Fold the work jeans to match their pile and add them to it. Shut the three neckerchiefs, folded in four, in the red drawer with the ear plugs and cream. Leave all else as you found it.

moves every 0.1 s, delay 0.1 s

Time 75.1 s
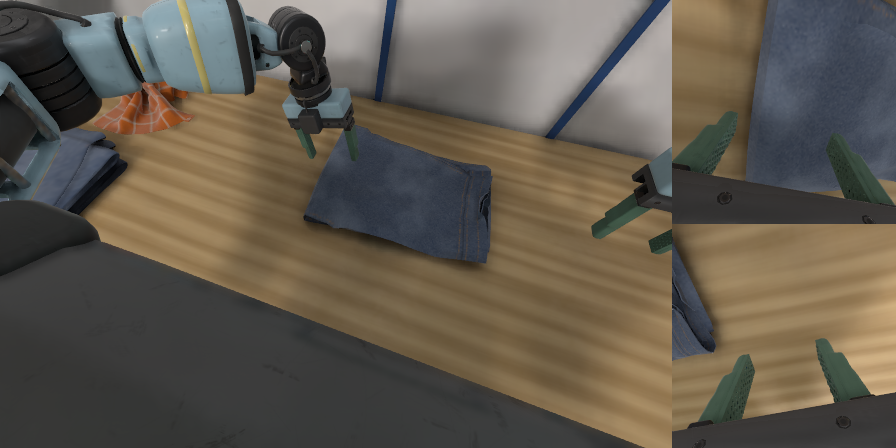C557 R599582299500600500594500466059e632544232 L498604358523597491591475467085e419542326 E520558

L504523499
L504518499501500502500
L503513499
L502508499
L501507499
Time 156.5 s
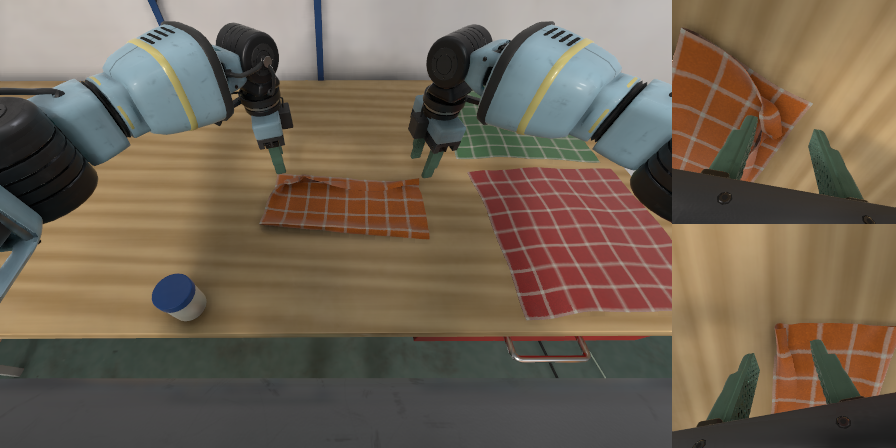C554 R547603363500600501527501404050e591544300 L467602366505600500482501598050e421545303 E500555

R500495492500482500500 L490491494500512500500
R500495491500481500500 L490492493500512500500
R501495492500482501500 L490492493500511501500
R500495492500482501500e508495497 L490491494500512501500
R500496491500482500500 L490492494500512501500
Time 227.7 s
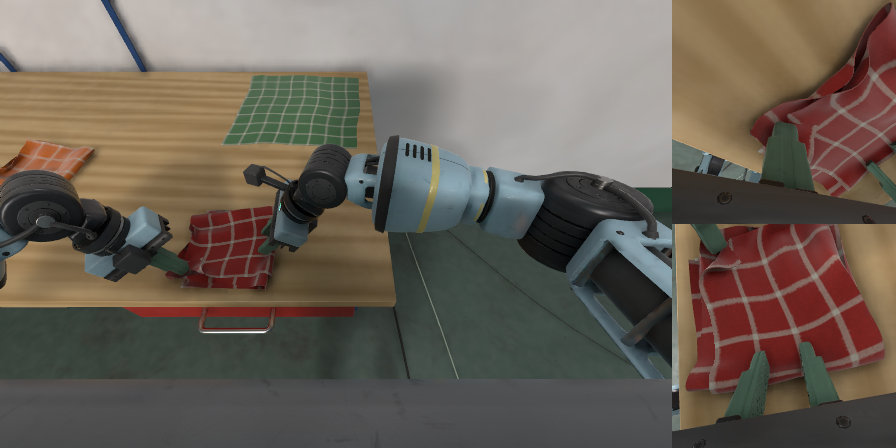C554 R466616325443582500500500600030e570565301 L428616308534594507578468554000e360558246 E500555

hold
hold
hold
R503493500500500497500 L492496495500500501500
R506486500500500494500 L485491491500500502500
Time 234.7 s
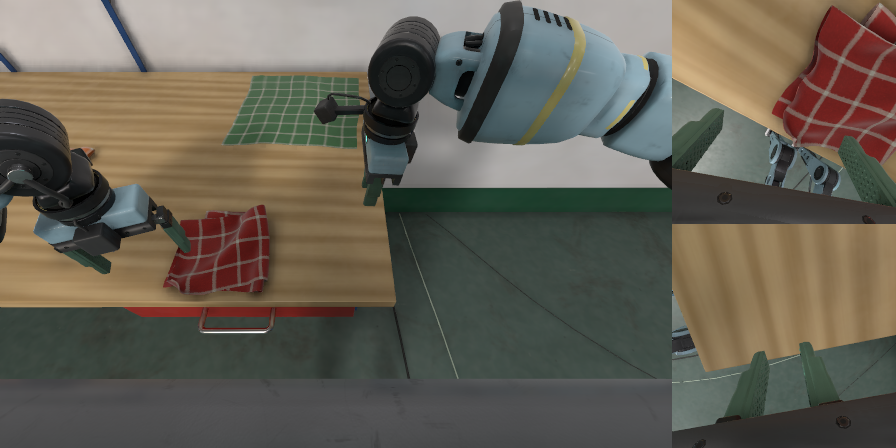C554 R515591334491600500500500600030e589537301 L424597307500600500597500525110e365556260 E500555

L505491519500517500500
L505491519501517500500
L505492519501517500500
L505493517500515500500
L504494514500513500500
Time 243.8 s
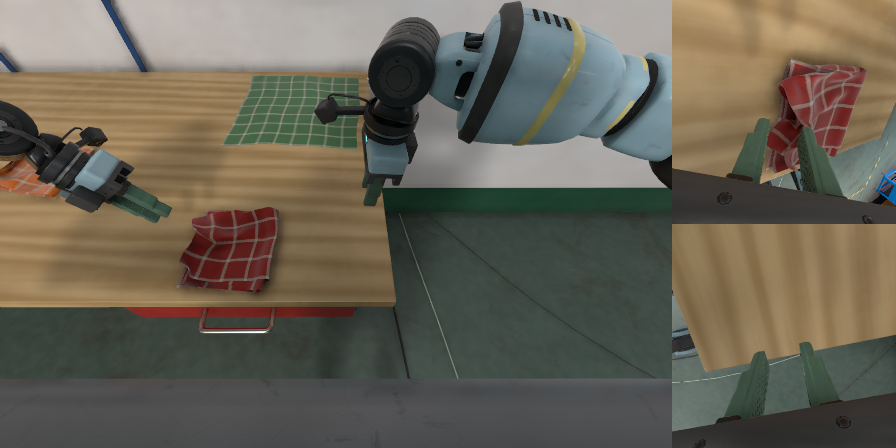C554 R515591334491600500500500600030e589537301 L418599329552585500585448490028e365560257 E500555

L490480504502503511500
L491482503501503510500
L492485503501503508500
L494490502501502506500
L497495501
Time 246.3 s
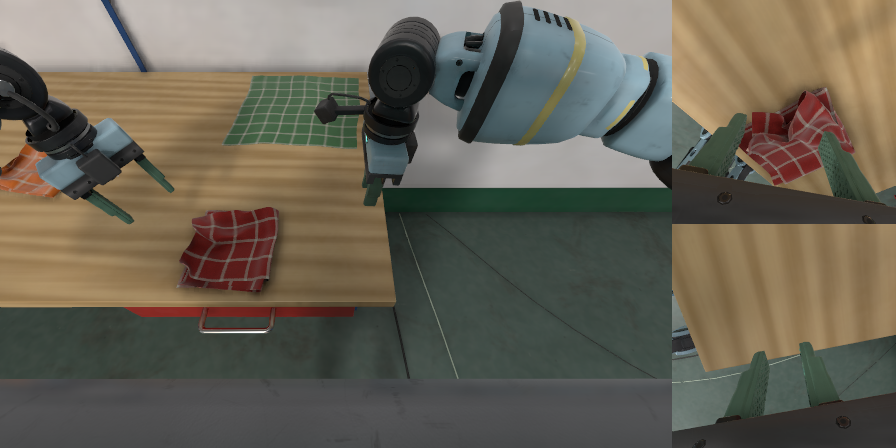C554 R515591334491600500500500600030e589537301 L420592327521598501563486576070e368556264 E500555

L506506497497483502500
L506506497496483502500
L506506498496483502500
L506507498497483502500
L507507497497483502500
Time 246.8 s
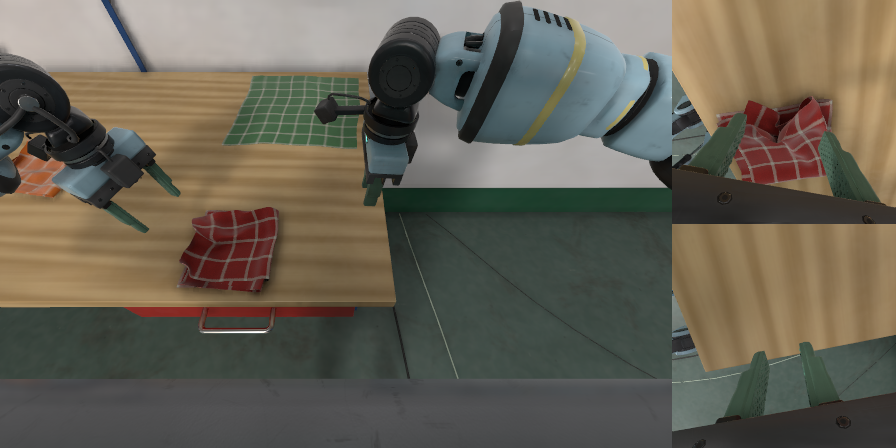C554 R515591334491600500500500600030e589537301 L423595326517599501535493593070e369558265 E500555

L507507497496483501500
L505506497497485501500
L504506498498487502500
L504504498498491501500
L503503499498494500500
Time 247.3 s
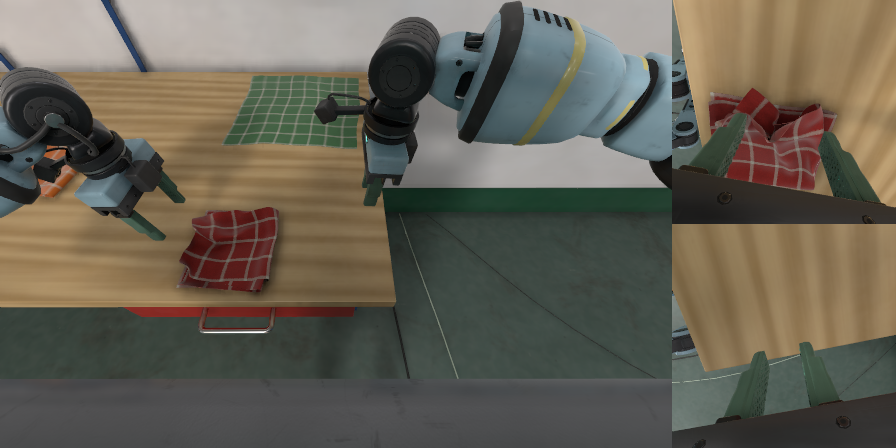C554 R515591334491600500500500600030e589537301 L426599325514599501507498600070e370560267 E500555

hold
L500500500500499501500
hold
L501500500500500500500
R499500500500500500540 L501500500500500499460
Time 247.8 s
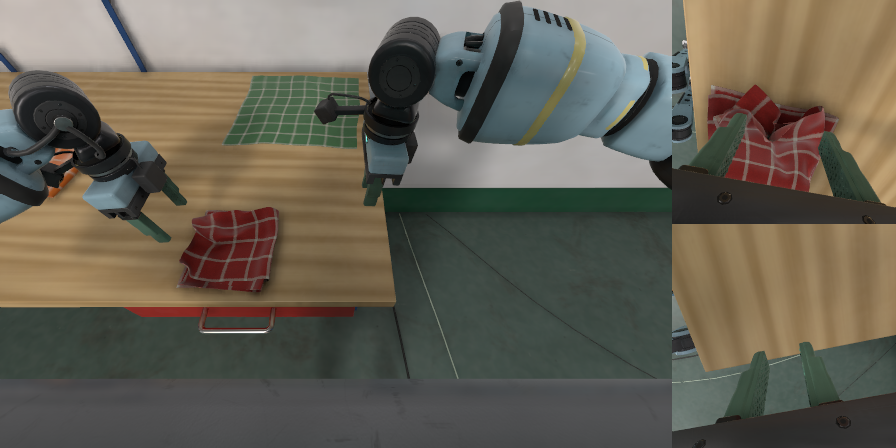C554 R515591334491600500500500600030e589537301 L426599325513599500503499600070e371560267 E500555

R492503498500500502500 L502500500500500499460
R484505495500500504500 L505500499500500498461
R477508493500500506500 L508500498500500497500
R472509492500500508500 L509500498500500497500
R470510492500500509500 L510501498500500497500
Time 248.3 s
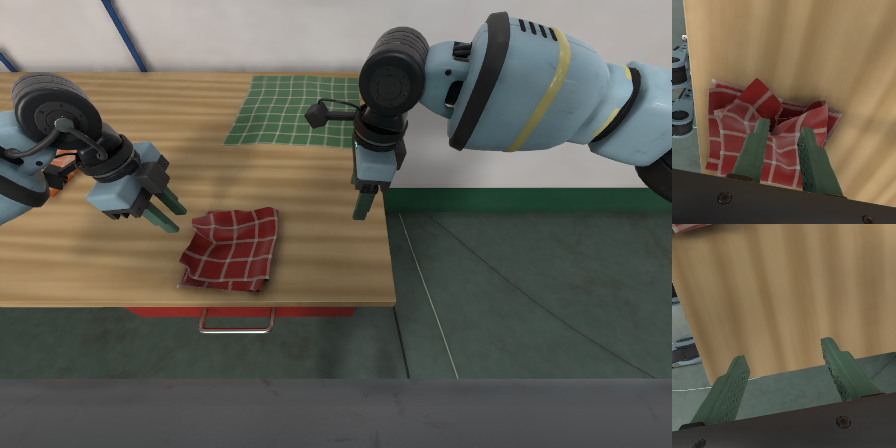C554 R507594331485599500500500600070e586541302 L429599324517599500503499600025e371561267 E500555

R469510491499500510500 L511501498500499496500
R470511492500500510500e491512502 L511501498500499495500
R470511492500500510500e492512501 L511502498500500495500
R470510492500500511500e492515500 L511502498500500496500
R469510493500500512500e491517500 L512502498500499495500
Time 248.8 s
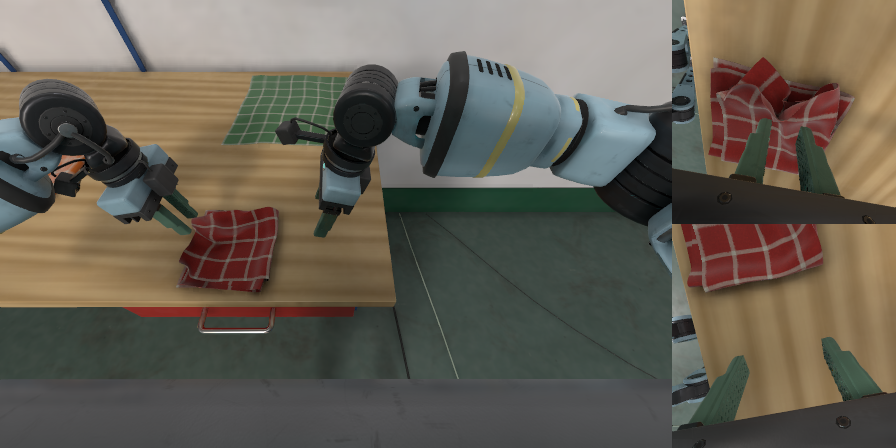C554 R491599327467594500500500600070e581548303 L435600323525597500502499600025e372562267 E500555

R469511493500500511500 L512504498499499495500
R470512495500500510500 L512505498499500495500
R471511496500500508500 L512506499500500495500
R471512496500500506500 L513510498500499495500
R471512496500500505500 L513515498500499495500
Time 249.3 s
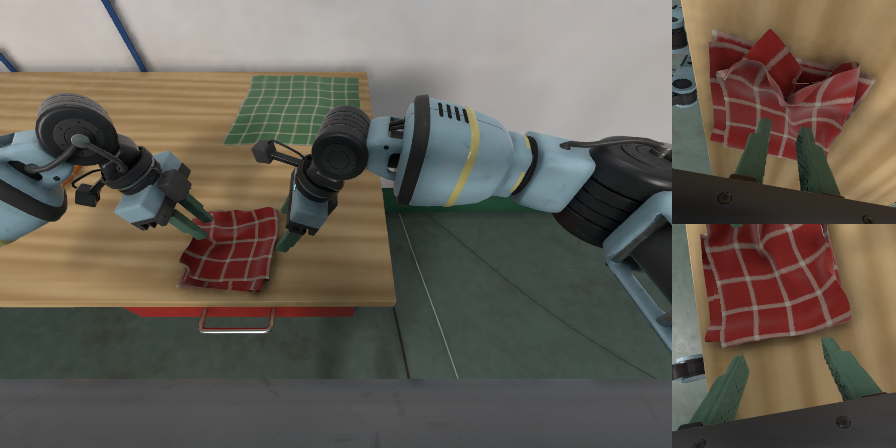C554 R474606324451587500499500600070e573557302 L442603322533594500501500600025e372566267 E500555

R473513497500500504500 L512517499500499495500
R479513498500500503500 L511517499500499496500
R486513499500501502500 L509515500500499497500
R492511500e494504499 L506513500e501503500
R495509500500500501500e495501500 L504511500
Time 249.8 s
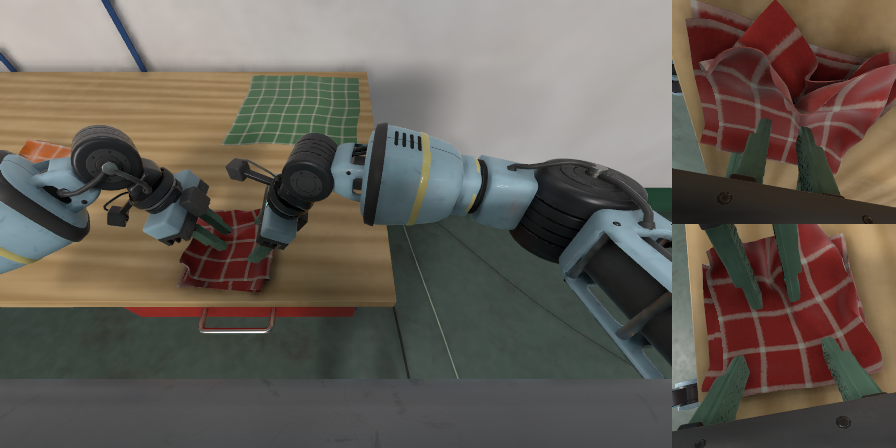C554 R462613323446584500500500600070e565563302 L448611322540591500499500600025e374570266 E500555

R497506500e497502499 L502507500
R499505500 L501506499
hold
R500501500 L500501500
hold
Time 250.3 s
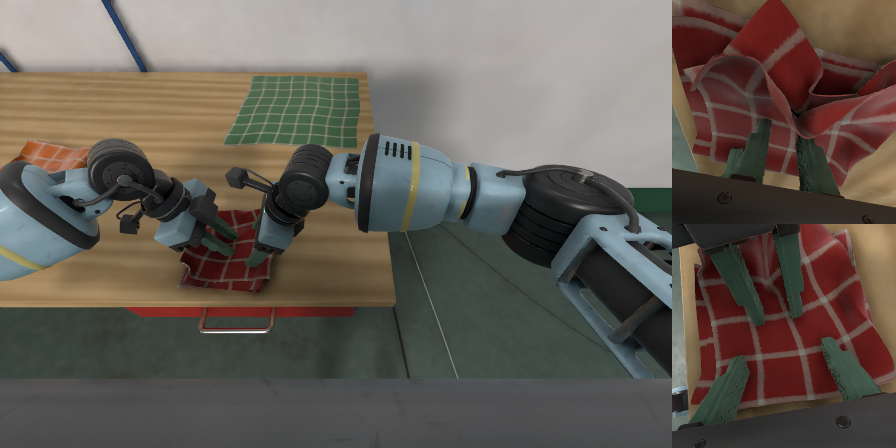C554 R461616323445584500500500600070e564564301 L449615322540591500499500600025e374571266 E500555

hold
R500501500 L498500500
R500502500 L496501500
R500503500 L495501500
R500503500 L495501500
hold
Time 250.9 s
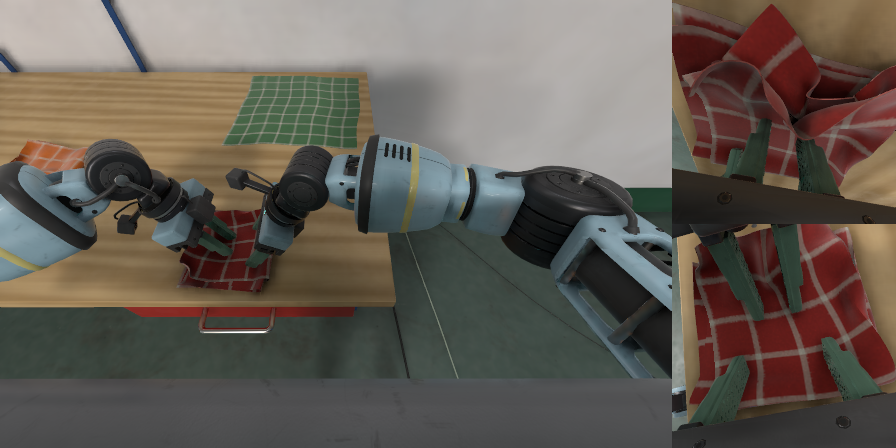C554 R461617323445584500500500600070e564564301 L447615322540591500499500600025e373570265 E500555

hold
hold
L496500500500500500525
L492500500
L490500499
L490500499
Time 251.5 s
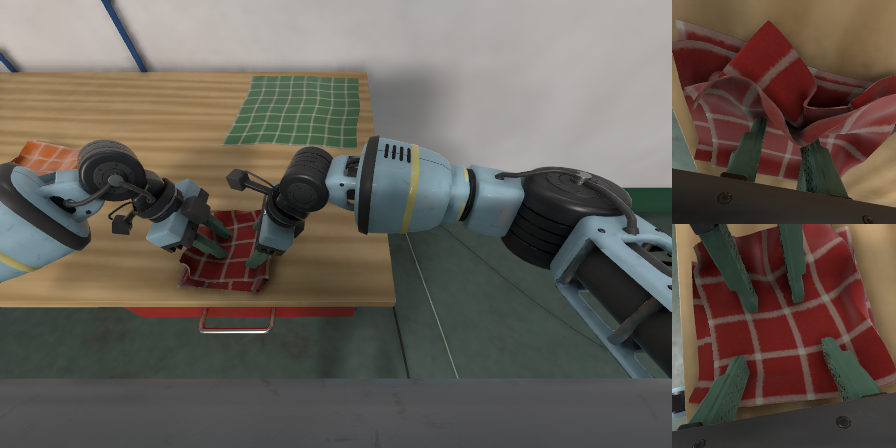C554 R461617323445584500500500600070e564564301 L444615322540591500499500600048e372570263 E500555

L491500499
L491500500
L494500500
hold
hold
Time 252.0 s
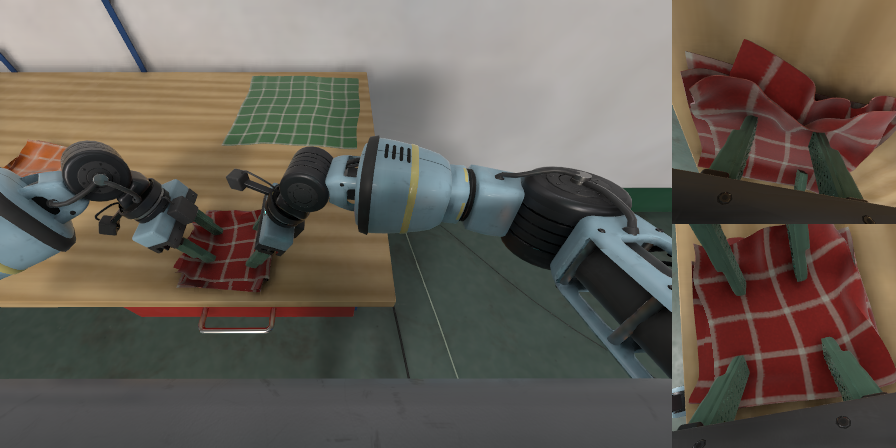C554 R461617323445584500500500600070e564564301 L440615321540591500499500600050e370569261 E500555

hold
hold
L499501500500500500535
L496501499
L493500498
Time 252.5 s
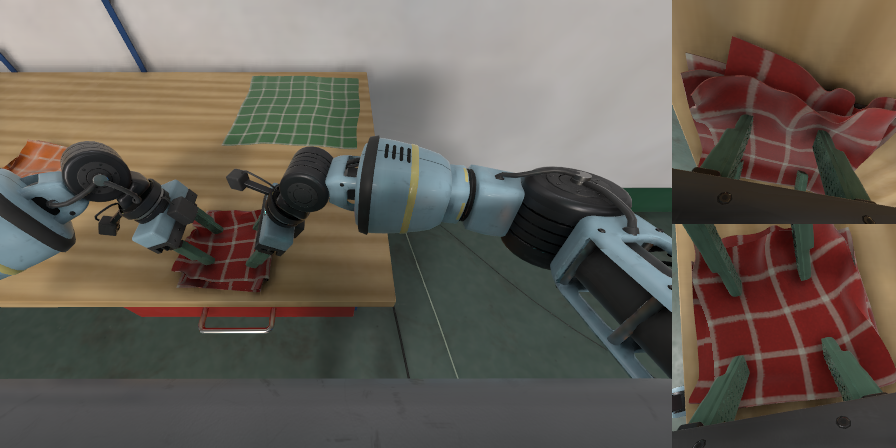C554 R461617323445584500500500600070e564564301 L439616321540591500499500600073e370568261 E500555

R500502500 L492500497
L492501497
L492501498
L492500498
hold
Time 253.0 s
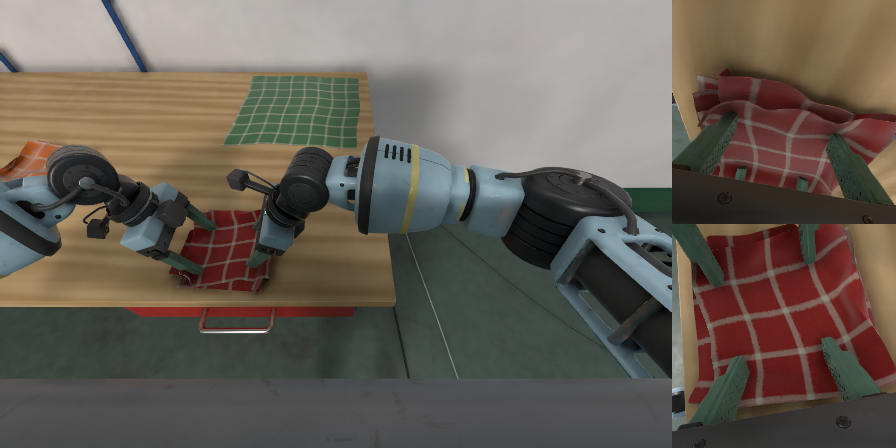C554 R461617323445584500500500600070e564564301 L435616319540591500499500600085e367567258 E500555

L498500500
hold
hold
L497500500500500500518
L494500500
L493500500
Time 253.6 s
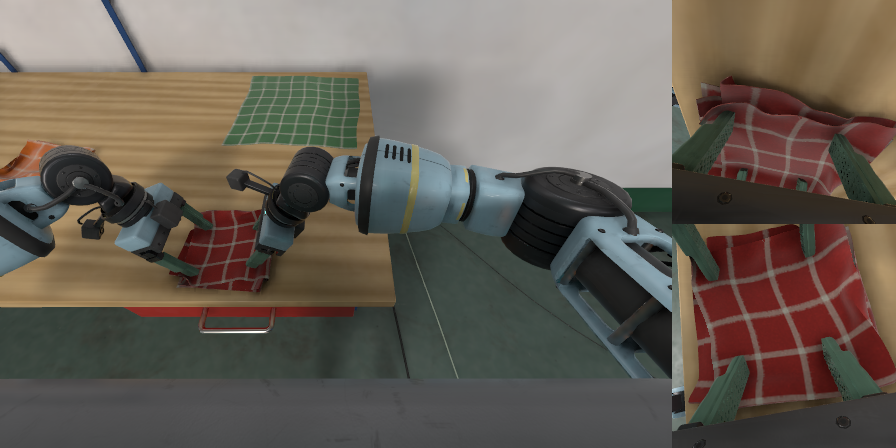C554 R461617323445584500500500600070e564564301 L433615319540591500499500600103e367566257 E500555

L493500501
L493500501
L494500500
L496500500
hold
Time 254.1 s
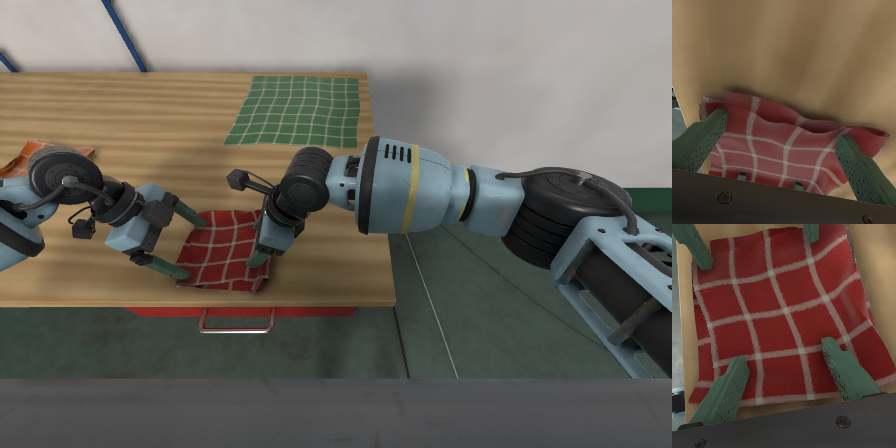C554 R461617323445584500500500600070e564564301 L430615319540591500499500600103e366566255 E500555

hold
hold
R503494500500500499500 L495492501500500501500
R506486500500500498500 L489484502500500502500
R510480501500500496500 L486480502500501504500
R514478501500500494500 L486480503500502505500
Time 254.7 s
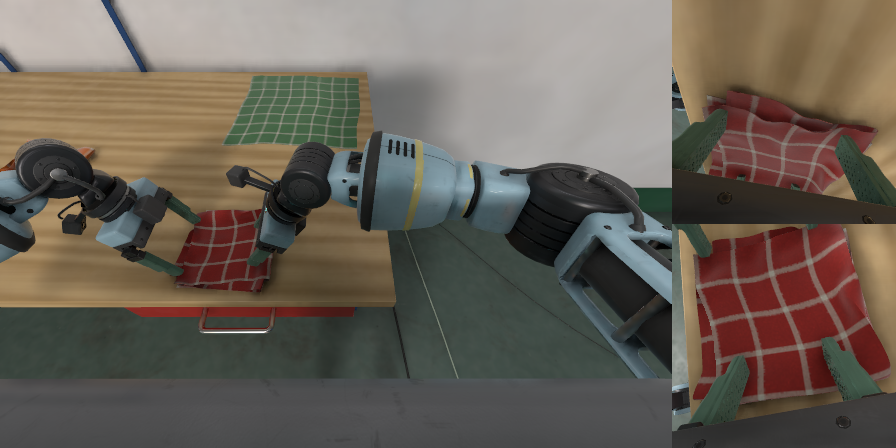C554 R463613323447585500500500600070e566561302 L427611320538592500499500600103e365563255 E500555

R519479504500500492500 L487481507501502505500
R522482506500500490500 L489483509501503506500
R525483508500500490500 L490485511501503506500
R526484509500500491500e508479503 L491486511501502505500
R526486509500500492500 L491487511500502504500
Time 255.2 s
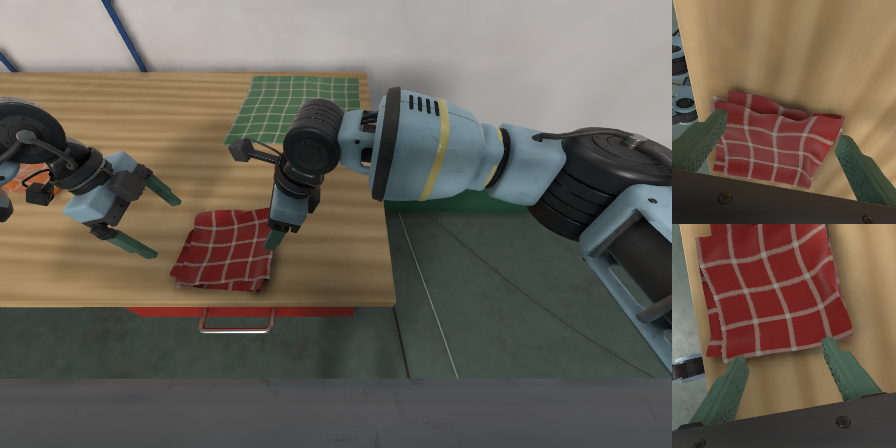C554 R475602326461592500500500600070e570550304 L421601324529596500504499600103e366560260 E500555

R525486508500500493500 L491487511500502504500
R524486508500499494500 L492487511501502504500
R522488508500499495500 L493489510501502504500
R517491506500500496500 L494491508
R512494504500500497500 L496494505500501502500
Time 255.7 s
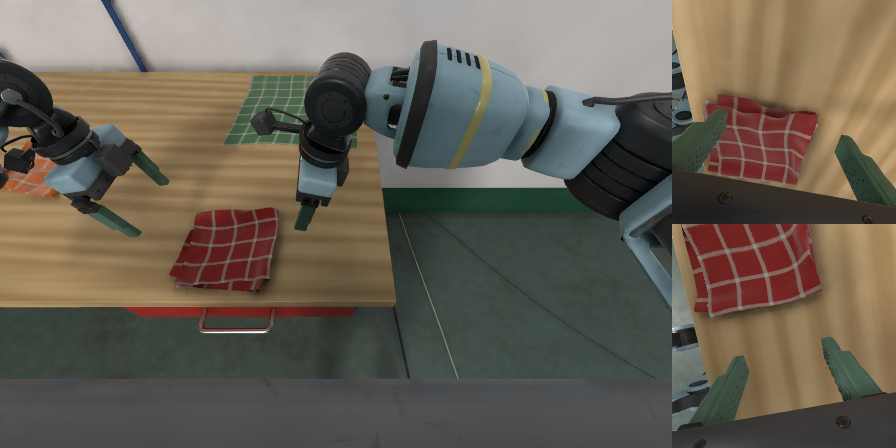C554 R488595330472596500499500600070e575544304 L416594330522598500508498600103e368557264 E500555

R506497502500500498500 L498497503
hold
hold
hold
R500500500
hold
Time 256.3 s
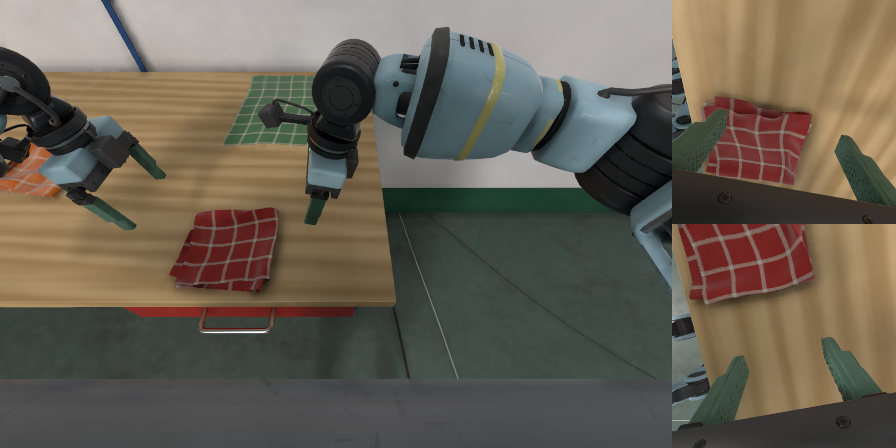C554 R490593331474597500499500600070e576543304 L415593331520598500508498600103e369557265 E500555

B505503500
B515509500
B526515500
B536521499
B543525499
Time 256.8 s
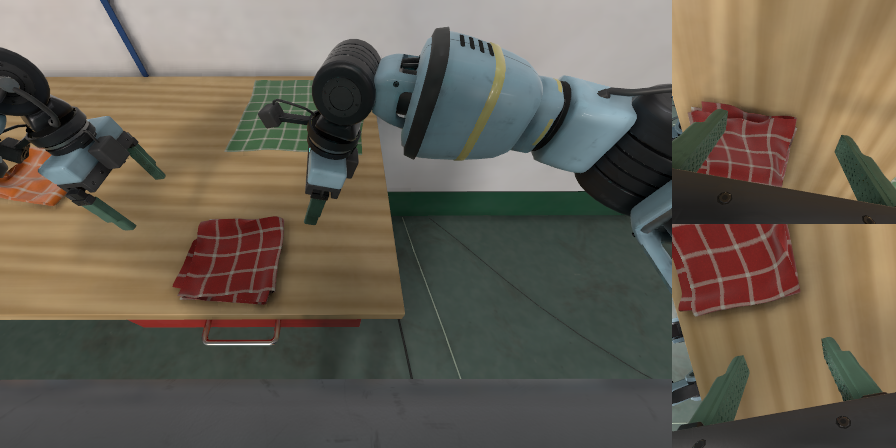C554 R490593331474597500499500600070e576543304 L415593331520598500508498600103e368557266 E500555

B549528499
B553531500
B555532499
B555532499
B552530499
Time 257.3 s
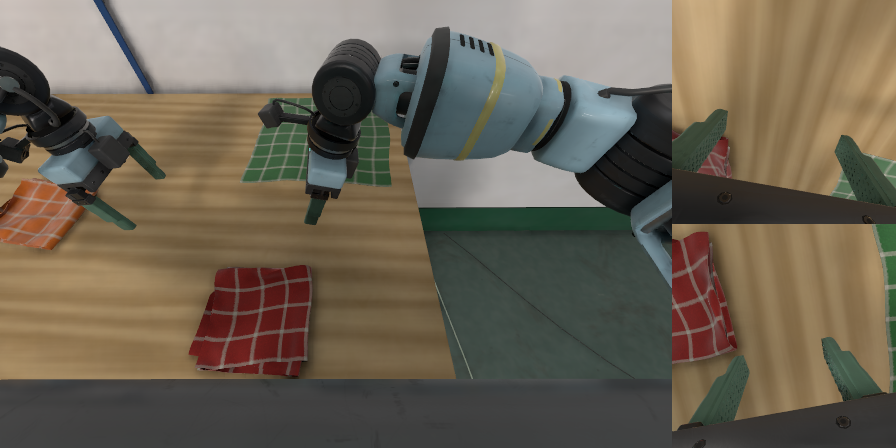C554 R490593331474597500499500600070e576543304 L415593331521598500508498600103e369557265 E500555

B547527500
B541524500
B534520500
B524514499
B514508499
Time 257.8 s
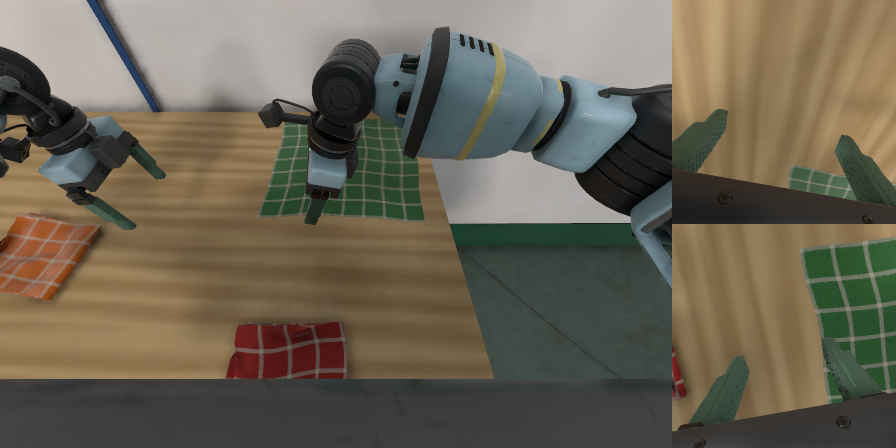C554 R490594331474597500499500600070e576543303 L416593331521598500508499600103e369557264 E500555

hold
hold
hold
hold
hold
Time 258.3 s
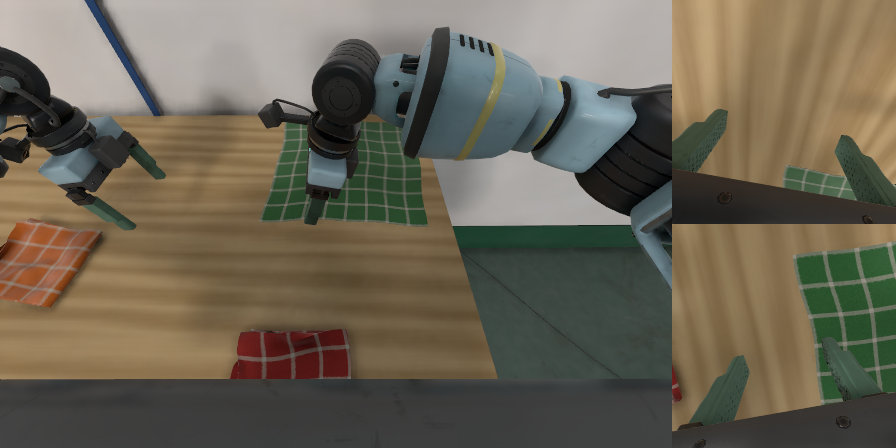C554 R490593331474597500499500600070e576543304 L415593331520598500508498600103e369557265 E500555

hold
hold
R510503502500500499476 L509502503500499501460
R522506506500500497500 L519506506500499503460
R533509509500500495500 L530509509500499504460
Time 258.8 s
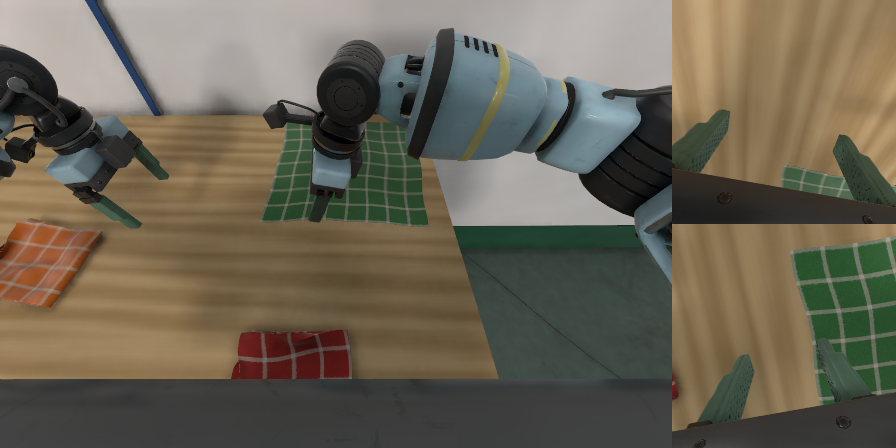C554 R495595332476597500499500600046e579543304 L419594332519598500507498600085e371558268 E500555

R540510510500500494500 L536510511500498504461
R542511511500500494500 L537511511500498505500
R542511511500500494500e521499494 L537512511499498505500
R543511511500500494500e522497493 L537512512500498505500
R543511511500500493500e520498493 L538511512500498505500
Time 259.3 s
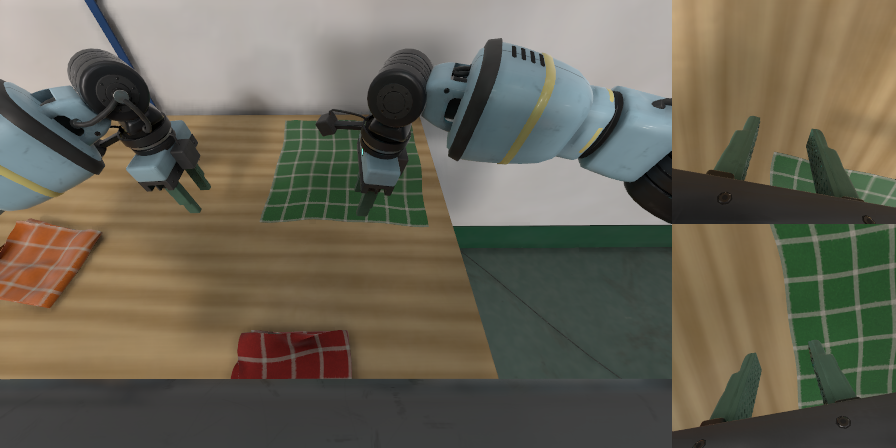C554 R517600338487599500499500600046e591543300 L439600339510600500504500600046e385563282 E500555

R543512511500500493500e518500493 L538511511500497505500
R541511511500500494500 L536511511500497505500
R536509510500500495500 L532510510500498504500
R530508508500500495500 L527508508500499503500
R522506505500500496500 L519505506500499503500
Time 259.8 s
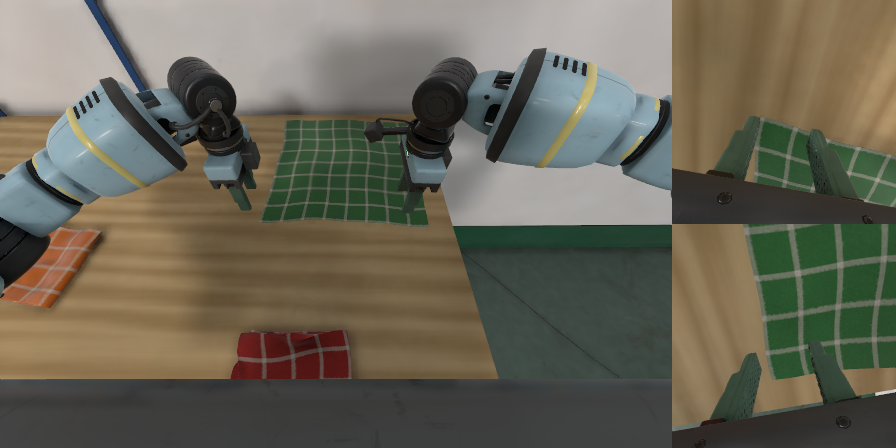C554 R538606343498600500499500600046e599544297 L457606344502600500500500600046e402565292 E500555

R515504503 L512504504
R508502502 L506502502
L502501501501500500500
L500500500
hold
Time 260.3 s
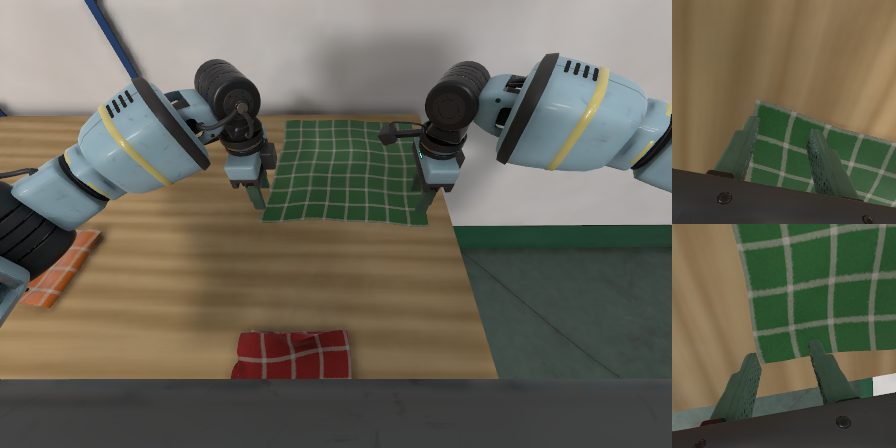C554 R542607344499600500499500600046e601544296 L461607346500600500499500600046e406565294 E500555

L500501500
R501504501 L503504501
R502509501 L507508501
R502514501 L510513502
R503516501 L510515502
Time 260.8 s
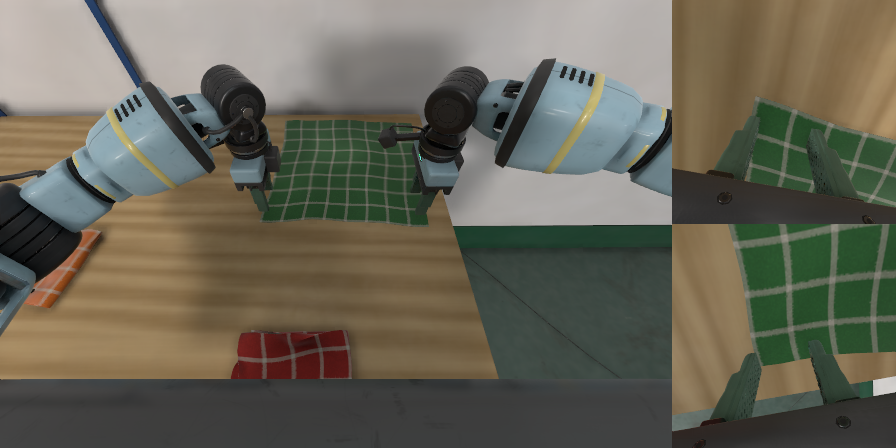C554 R543610344500600500499500600046e601546296 L463610346500600500499500600046e408566294 E500555

R502516501e499504500 L507514501
R501513501 L503512500
R499509500 L502509500
R499507499 L501507500
R500505500 L501505500
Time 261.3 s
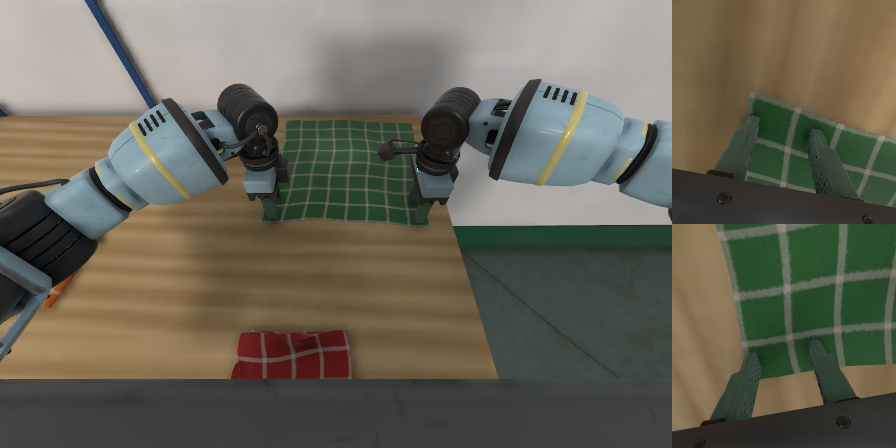C554 R543617345499600500499500600046e601549296 L466616347500600500499500600046e410569294 E500555

R500504500 L500504500
R500503500
hold
hold
R499501494 L499501494
R498501488 L498501487
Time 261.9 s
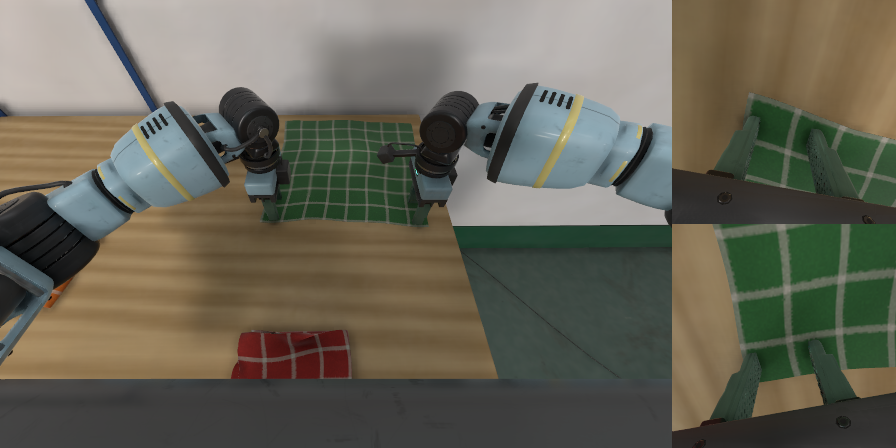C554 R543618345500600500499500600046e601549295 L466617346500600500499500600046e410569294 E500555

R497501482 L496501481
R497501479 L495501478
R497501478 L495501477
R497501477 L495501476499500500500
R497501476 L495501476
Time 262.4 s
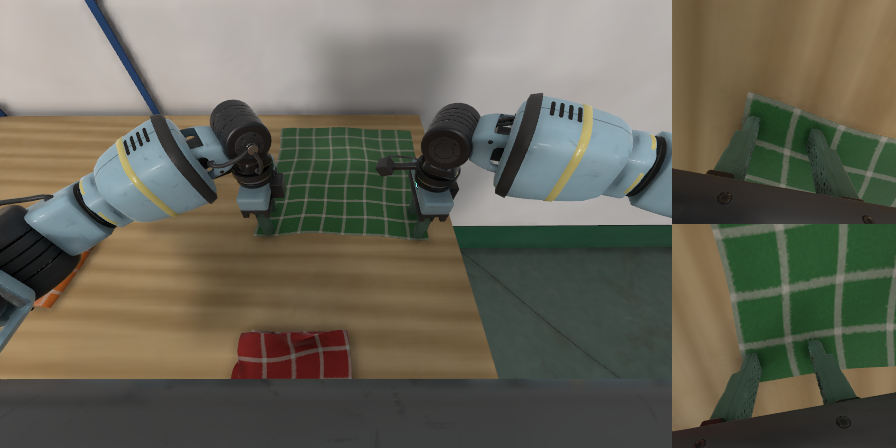C554 R542618334499600500499500600046e605549293 L464617336500600501499499600046e402572289 E500555

R497501477e505499497 L495501476
R497501477500500499500e506496497 L495501476
R497501478 L495501477
R497501478 L495501477
R497501477 L495501476
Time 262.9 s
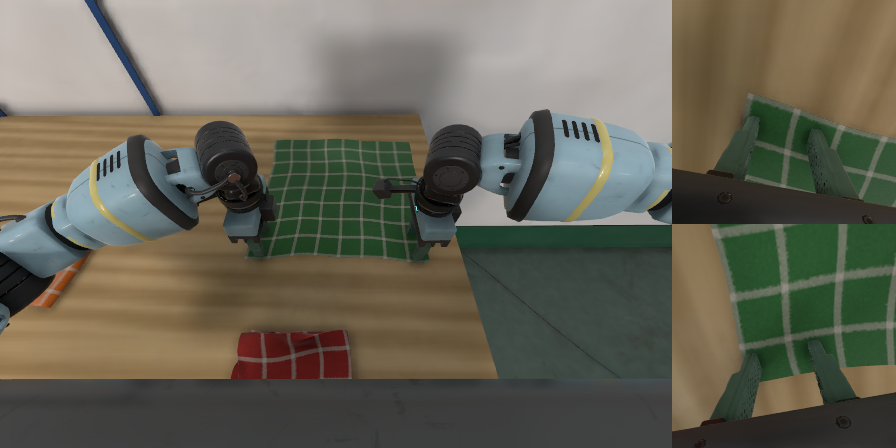C554 R540618322500600500499500600046e608549291 L461617323500600501499499600046e395574284 E500555

R497501477 L495501476
R497501478 L494501476
R497501478 L494501476
R497501477 L494501477e489499492
R497501477 L495501477
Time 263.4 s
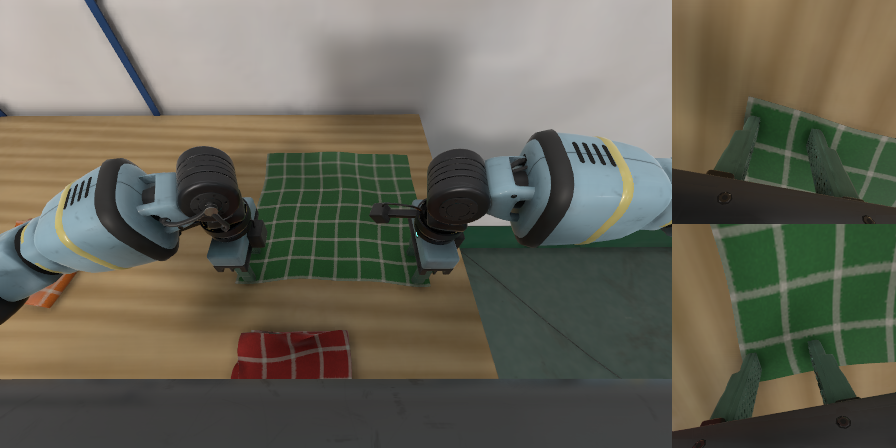C554 R538618310500600500499500600046e610550290 L459617310500600501499499600046e389575279 E500555

R497501478 L495501477
R497501480 L495501479
R498501484 L496501483
R499501488e500498500 L497501487
R499501492 L498501491
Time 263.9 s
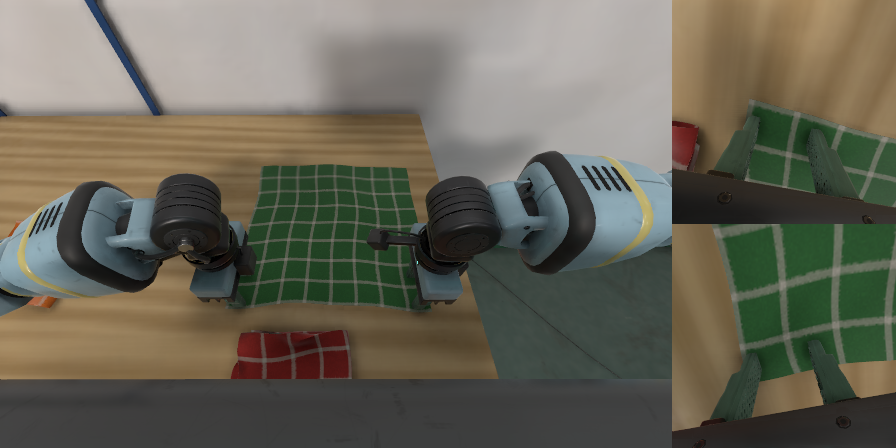C554 R536618299500600500499500600046e611551289 L457617299500600501499499600046e385575275 E500555

R499501496
hold
L500501500
hold
R500499500 L500499500
R500490501 L500491501
R500481505 L500482506
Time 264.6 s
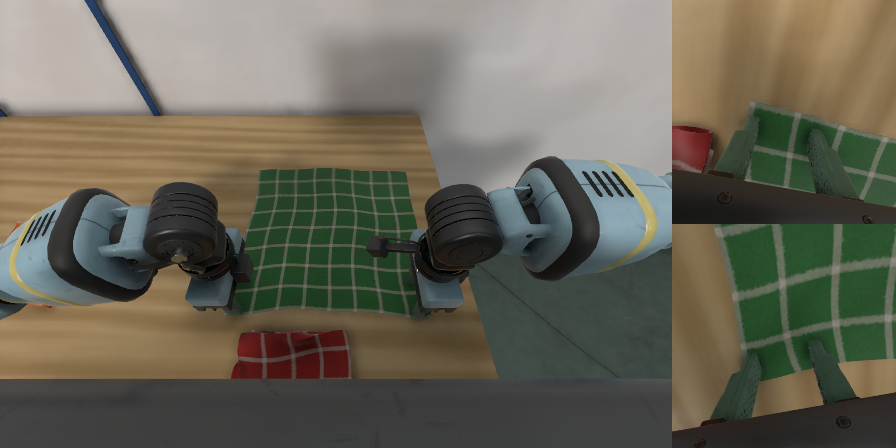C554 R536617298500600500499500600046e611550289 L456617297500600500499500600046e385575275 E500555

R501479519 L500479519
R501482533 L500483532
R501487540 L501487539
R501490542 L500490541
R500491542e491492507 L500492541
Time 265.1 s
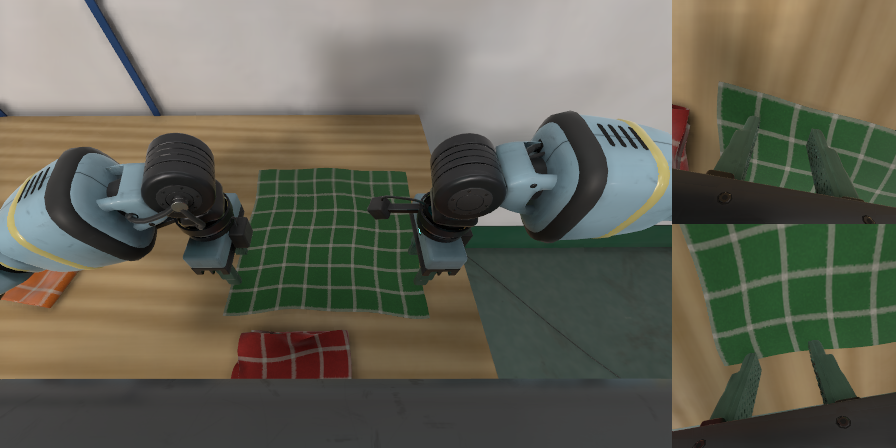C554 R536608312500600500499500600046e609545291 L457608312500600500499500600046e389570282 E500555

R501492542e488492508 L500493541
R501494542 L500495542
R501496543 L500497543
R501499542 L500499542
R501501541 L500500543
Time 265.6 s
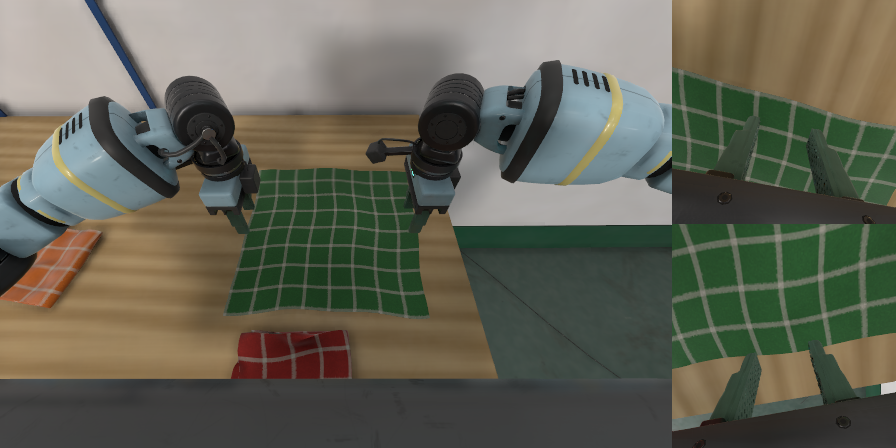C554 R537605336500600499499501600046e600543296 L456605335500600499499501600046e398566290 E500555

R501503541 L500503543
R501504541e475500511 L501504543
R501506540e474500510 L501506542
R501507539 L501507541
R501508535 L500507537
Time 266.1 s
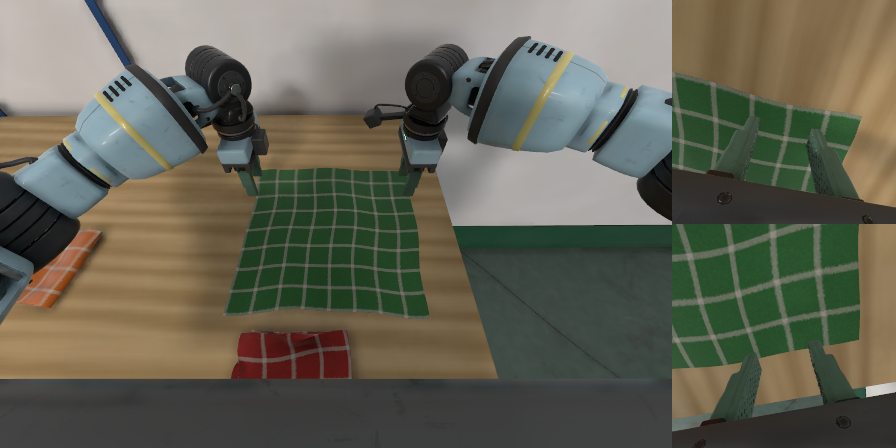C554 R538606358500600499499501600046e586544302 L456606358500600499499501600046e413561298 E500555

R501507529 L500507531
R500506522 L501506523
R500505514 L501504515
R500503507 L500503508
hold
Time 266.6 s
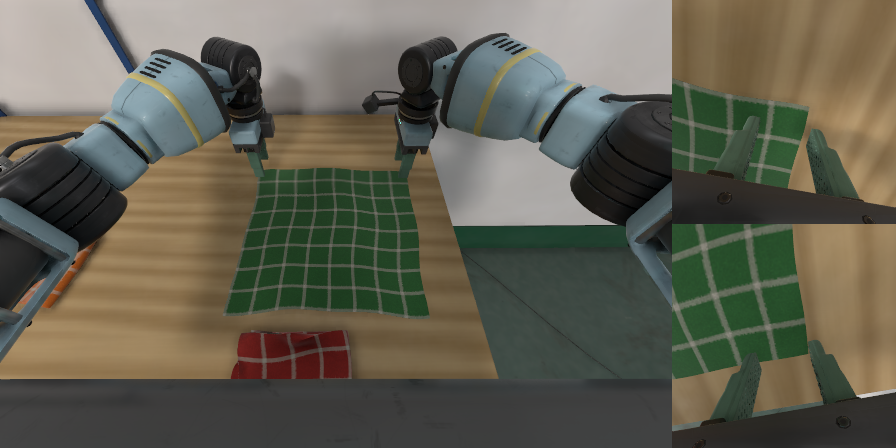C554 R538609370500600500499500600046e576547304 L456609371500600499499501600046e425557302 E500555

L500500500501500500500
hold
L500500500
R501502500 L500501500
R502509501 L502508501
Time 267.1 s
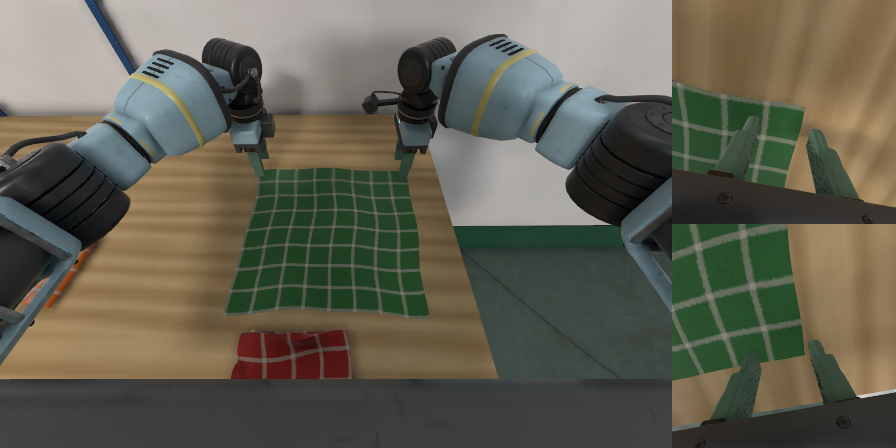C554 R538609370500600500499500600046e576547304 L456609371500600500499500600046e424557301 E500555

R502516502 L503516501
R502520501 L503520500
R501519501 L501518500
R501512500 L500511500
hold
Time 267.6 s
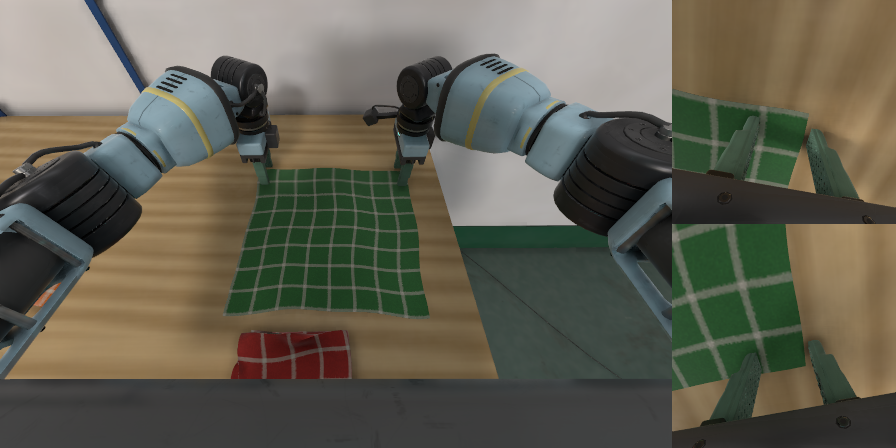C554 R539618371500600500499500600046e574551304 L457617371500600500499500600046e427560301 E500555

L500504500
hold
R500503500500500500477 L500504500500500500477
R500503499 L500504499
R500503498 L500504498
R500503497 L499504498
